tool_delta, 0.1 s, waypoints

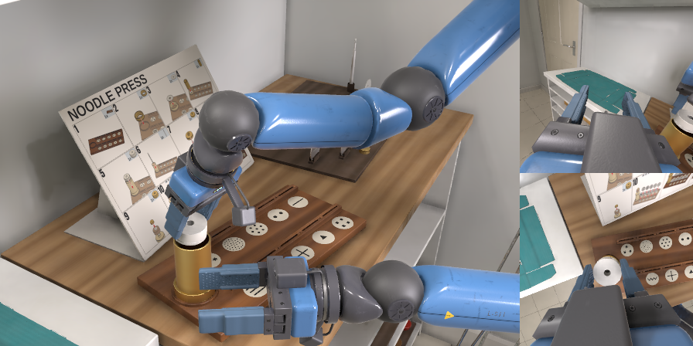R -101 506 731, -30 89 33, 67 -5 74, 50. L -54 479 525, -100 0 -8, -8 0 100, 63. Base. Camera 670, 1 50 86, 100 -1 0

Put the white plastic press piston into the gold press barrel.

R499500502500500500490 L501500500 B501500500
